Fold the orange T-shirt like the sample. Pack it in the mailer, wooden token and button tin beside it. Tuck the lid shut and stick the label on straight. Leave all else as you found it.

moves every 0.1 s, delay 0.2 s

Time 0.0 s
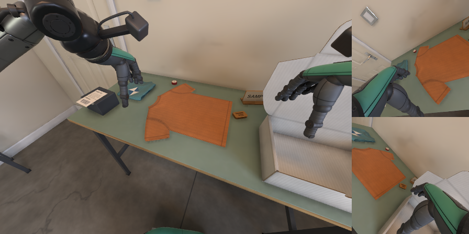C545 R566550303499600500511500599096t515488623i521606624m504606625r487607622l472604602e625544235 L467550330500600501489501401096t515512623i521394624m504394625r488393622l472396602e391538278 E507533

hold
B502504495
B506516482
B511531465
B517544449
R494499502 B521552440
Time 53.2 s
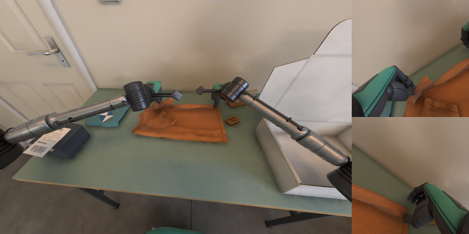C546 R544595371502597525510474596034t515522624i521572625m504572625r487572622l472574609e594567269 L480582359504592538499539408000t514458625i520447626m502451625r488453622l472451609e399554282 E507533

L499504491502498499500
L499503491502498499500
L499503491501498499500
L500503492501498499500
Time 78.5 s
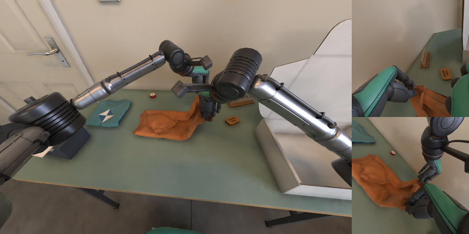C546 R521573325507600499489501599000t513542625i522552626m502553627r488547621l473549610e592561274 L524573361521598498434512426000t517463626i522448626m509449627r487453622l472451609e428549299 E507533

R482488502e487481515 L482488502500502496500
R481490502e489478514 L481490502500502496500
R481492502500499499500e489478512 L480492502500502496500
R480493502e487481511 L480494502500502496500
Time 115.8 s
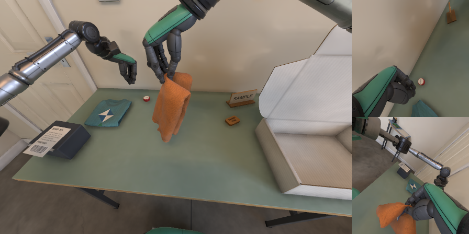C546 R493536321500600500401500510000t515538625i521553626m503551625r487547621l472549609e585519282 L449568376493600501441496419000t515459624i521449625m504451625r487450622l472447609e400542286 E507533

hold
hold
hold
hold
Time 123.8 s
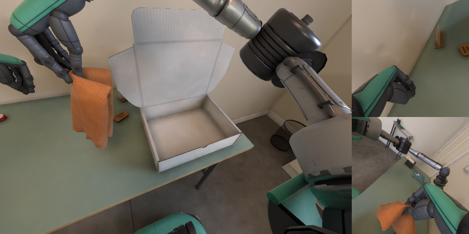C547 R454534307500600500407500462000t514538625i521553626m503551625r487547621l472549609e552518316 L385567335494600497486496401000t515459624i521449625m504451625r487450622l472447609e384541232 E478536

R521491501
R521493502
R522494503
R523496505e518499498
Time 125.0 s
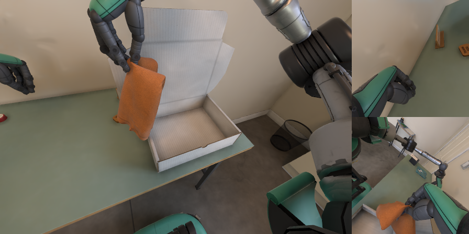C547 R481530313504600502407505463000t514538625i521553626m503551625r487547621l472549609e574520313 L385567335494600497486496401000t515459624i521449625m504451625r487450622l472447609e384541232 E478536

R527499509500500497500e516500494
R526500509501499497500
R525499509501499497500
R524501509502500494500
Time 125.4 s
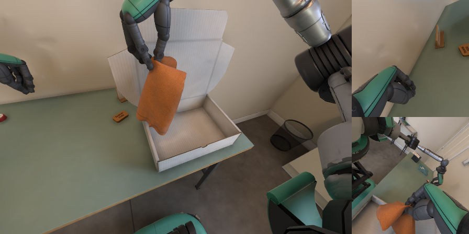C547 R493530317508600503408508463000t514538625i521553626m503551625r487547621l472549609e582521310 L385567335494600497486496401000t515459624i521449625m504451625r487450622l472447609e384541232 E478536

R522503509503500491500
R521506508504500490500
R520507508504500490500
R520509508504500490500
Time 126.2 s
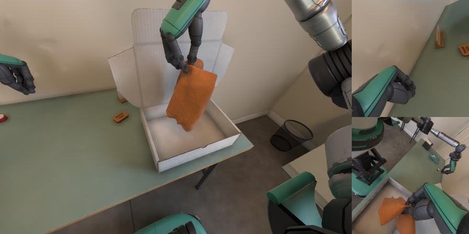C547 R512536325531594513413533464000t514538625i521553626m503551625r487547621l472549609e587521308 L385567335494600497486496401000t515459624i521449625m504451625r487450622l472447609e384541232 E478536

R515512506503500492500e506501497
R513511505503500493500
R511510504503500494500
R507506502
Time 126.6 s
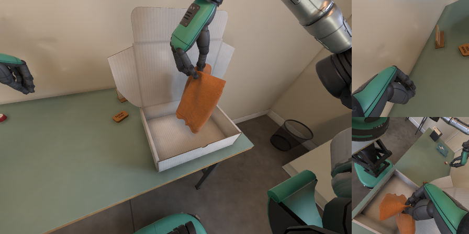C547 R518540327540590516416543466000t514538625i521553626m503551625r487547621l472549609e590521307 L385567335494600497486496401000t515459624i521449625m504451625r487450622l472447609e384541232 E478536

R503502501
hold
hold
hold
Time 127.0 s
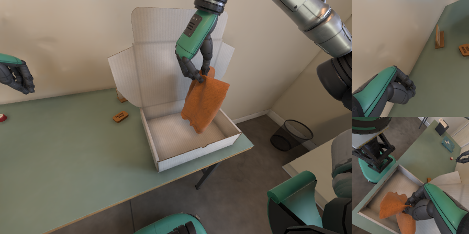C547 R521542328543588518418547467000t514538625i521553626m503551625r487547621l472549609e590521306 L385567335494600497486496401000t515459624i521449625m504451625r487450622l472447609e384541232 E478536

hold
hold
hold
hold
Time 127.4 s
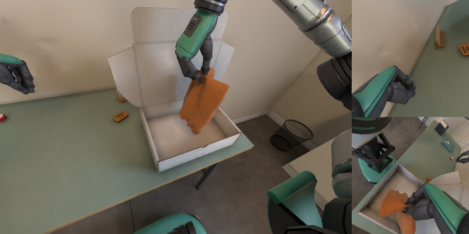C547 R521542328543588518418547467000t514538625i521553626m503551625r487547621l472549609e590521306 L385567335494600497486496401000t515459624i521449625m504451625r487450622l472447609e384541232 E478536

hold
hold
hold
hold
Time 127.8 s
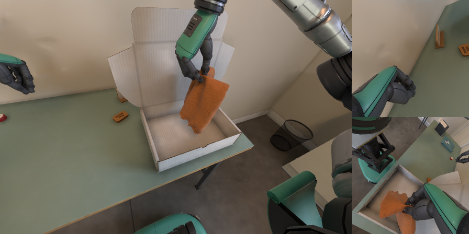C547 R521542328543588518418547467000t514538625i521553626m503551625r487547621l472549609e590521306 L385567335494600497486496401000t515459624i521449625m504451625r487450622l472447609e384541232 E478536

hold
hold
hold
hold
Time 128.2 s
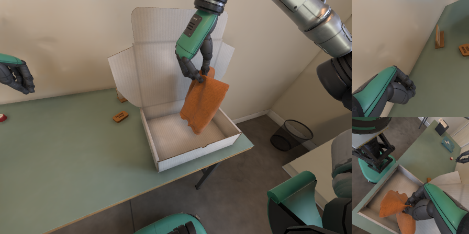C547 R521542328543588518418547467000t514538625i521553626m503551625r487547621l472549609e590521306 L385567335494600497486496401000t515459624i521449625m504451625r487450622l472447609e384541232 E478536

hold
hold
hold
hold
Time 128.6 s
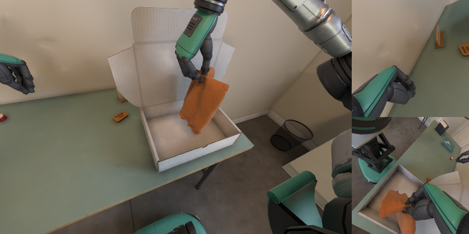C547 R521542328543588518418547467000t514538625i521553626m503551625r487547621l472549609e590521306 L385567335494600497486496401000t515459624i521449625m504451625r487450622l472447609e384541232 E478536

hold
hold
hold
hold
hold
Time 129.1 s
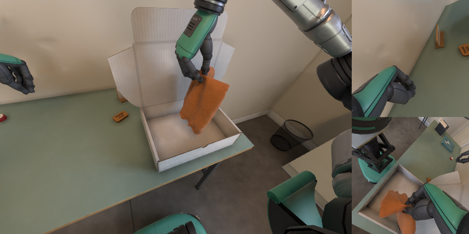C547 R521542328543588518418547467000t514538625i521553626m503551625r487547621l472549609e590521306 L385567335494600497486496401000t515459624i521449625m504451625r487450622l472447609e384541232 E478536

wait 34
R506496501499500501500
R512494503499500502500
R515492505499500503500
R516492506499500504500
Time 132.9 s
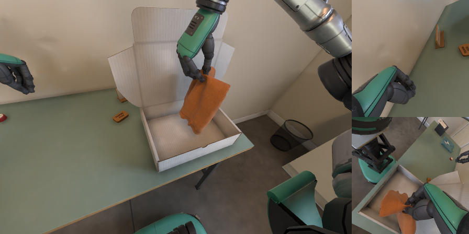C547 R523541329542589517417545466000t514538625i521553626m503551625r487547621l472549609e592522305 L385567335494600497486496401000t515459624i521449625m504451625r487450622l472447609e384541232 E478536

R517491506498500504500
R518492506498500504500
R519493506498500504500
R520493507498500505500
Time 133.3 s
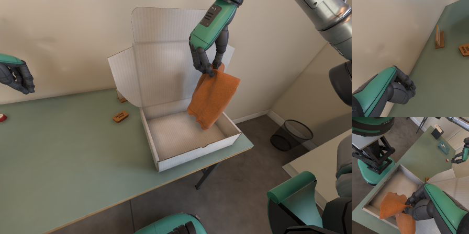C547 R529538331537592515415540465000t514538625i521553626m503551625r487547621l472549609e597523302 L385567335494600497486496401000t515459624i521449625m504451625r487450622l472447609e384541232 E478536

R521494507498500505500
R521496507498500504500
R522497508498500504500
R523498509499500504500
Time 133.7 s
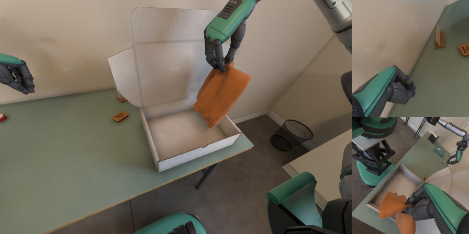C547 R538536334530595512413533464000t514538625i521553626m503551625r487547621l472549609e601524299 L385567335494600497486496401000t515459624i521449625m504451625r487450622l472447609e384541232 E478536

R526500509499500503500
R528500509499500503500
R528500510498500503500
R528500510498500504500
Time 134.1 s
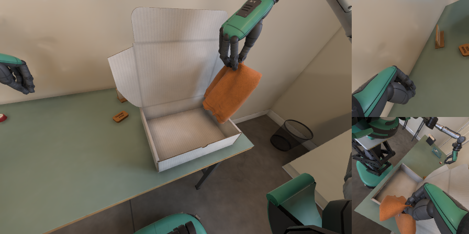C547 R548536338525596511411527464000t514538625i521553626m503551625r487547621l472549609e606526295 L385567335494600497486496401000t515459624i521449625m504451625r487450622l472447609e384541232 E478536

R527500510498500503500
R525500510499500503500
R523501509499500503500
R520502507499500503500e506499494
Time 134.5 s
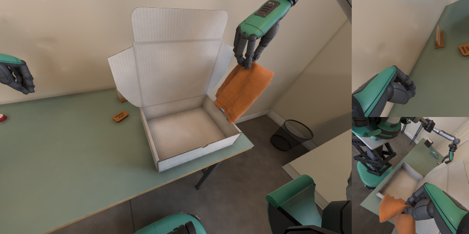C547 R559536342520598508410521463000t514538625i521553626m503551625r487547621l472549609e608527292 L385567335494600497486496401000t515459624i521449625m504451625r487450622l472447609e384541232 E478536

R516507506499500502500
R513513505
R510521504
R507525502
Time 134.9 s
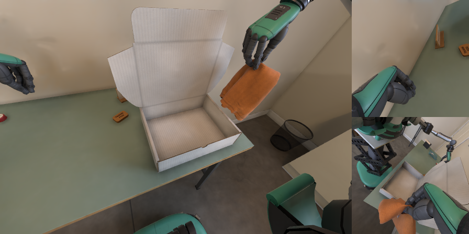C547 R566539345517598507409518463000t514539625i521553626m503551625r487547621l472549609e610527290 L385567335494600497486496401000t515459624i521449625m504451625r487450622l472447609e384541232 E478536

R500524499502500497500
R492520496503500494500
R483517493503500493500
R478515491503500493500
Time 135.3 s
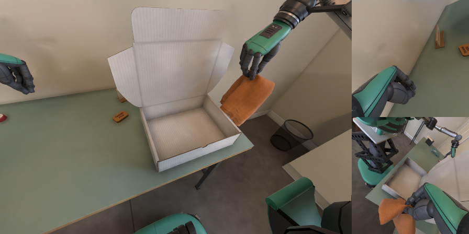C547 R565550345522597509410524463000t514538625i521553626m503551625r487547621l472549609e613529287 L385567335494600497486496401000t515459624i521449625m504451625r487450622l472447609e384541232 E478536

R476514490503500493500
R477513491503500493500
R479512492503500494500
R481512492503500494500
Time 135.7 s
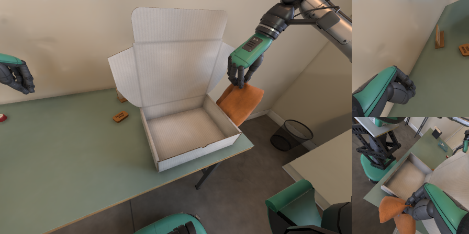C547 R556556341532594513413534464000t514538625i521553626m503551625r487547621l472549609e612530288 L385567335494600497486496401000t515459624i521449625m504451625r487450622l472447609e384541232 E478536

R481511492503500494500
R481510492502500494500
R482509492502500495500
R483509493502500495500
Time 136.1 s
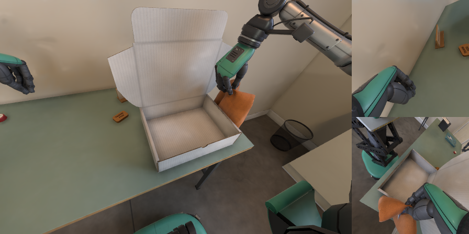C547 R550560339539591516416542466000t514538625i521553626m503551625r487547621l472549609e610531291 L385567335494600497486496401000t515459624i521449625m504451625r487450622l472447609e384541232 E478536

R484508493502500495500e494498507
R484507493502500495500
R485506494502500496500
R486505494502500496500
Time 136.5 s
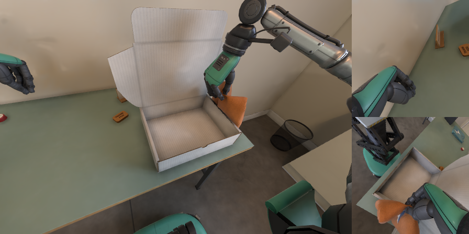C547 R543563336546587519419549467000t514538625i521553626m503551625r487547621l472549609e607530294 L385567335494600497486496401000t515459624i521449625m504451625r487450622l472447609e384541232 E478536

R492503497
R497501498
hold
hold
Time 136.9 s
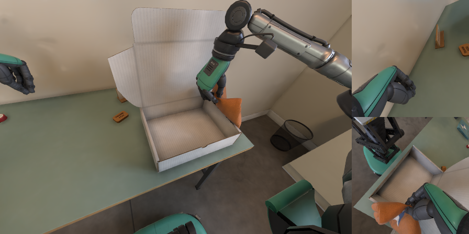C547 R540565335549585520421553468000t514539625i521553626m503551625r487547621l472549609e605530297 L385567335494600497486496401000t515459624i521449625m504451625r487450622l472447609e384541232 E478536

hold
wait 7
R497502499500500499500
R494505498
R492507496501500498500
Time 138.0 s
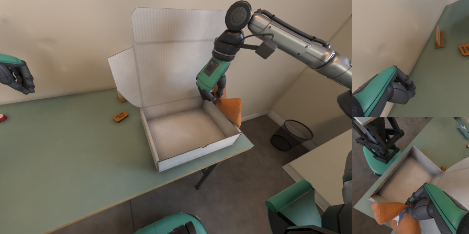C547 R539565335549585520421553468000t514539625i521553626m503551625r487547621l472549609e604531297 L385567335494600497486496401000t515459624i521449625m504451625r487450622l472447609e384541232 E478536

R491508496501500498500
R490508496501499498500
R490508496501500498500
R490509495501500498500
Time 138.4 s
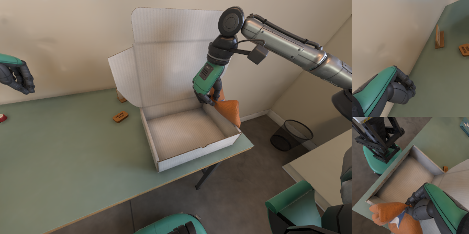C547 R536568333551583521423555468000t514539625i521553626m503551625r487547621l472549609e602531299 L385567335494600497486496401000t515459624i521449625m504451625r487450622l472447609e384541232 E478536

R489510495501500498500
R489510495
R488510495501500498500
R489510495
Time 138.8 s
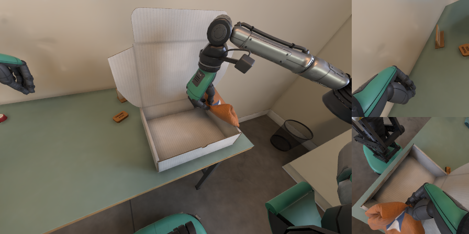C547 R532572332553582522424558469000t514539625i521553626m503551625r487547621l472549609e599532301 L385567335494600497486496401000t515459624i521449625m504451625r487450622l472447609e384541232 E478536

R489510495
R489509495500500499500
R490509496
R490508496501500499500
